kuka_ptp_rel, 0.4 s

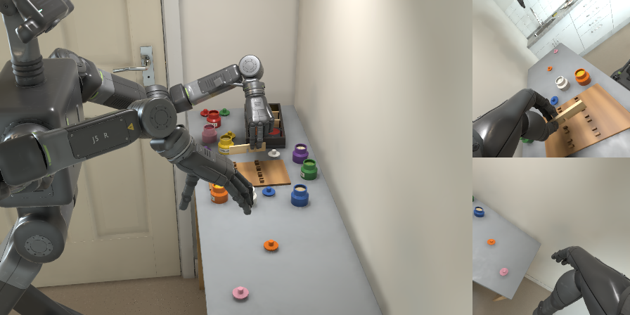R joints 3 119 14 124 98 -58 44, 383 -328 339, 0 0 -100, 100 0 0, 96, tips 15 -12 123, 21 106 124, 4 106 125, -13 107 122, -28 104 102. L joints 47 29 -10 68 72 -104 -73, 522 283 99, 1 -7 -100, -11 99 -7, 1, tips 15 -39 124, 23 -55 126, 6 -55 126, -10 -42 57, -22 -41 52. Torso joints 345. Base. Camera 360 -1267 1030, 6 84 -53, 100 -7 -1

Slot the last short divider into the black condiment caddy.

L: PTP_REL {A1 -5.39, A2 2.19, A3 4.44, A4 8.30, A5 -3.24, A6 6.57, A7 14.11}
L: GRIP(0.0)
L: SET_ring({ring_x -0.9, ring_y -0.7, ring_z -0.8})
L: SET_little({little_x -0.4, little_y -0.3, little_z -1.1})
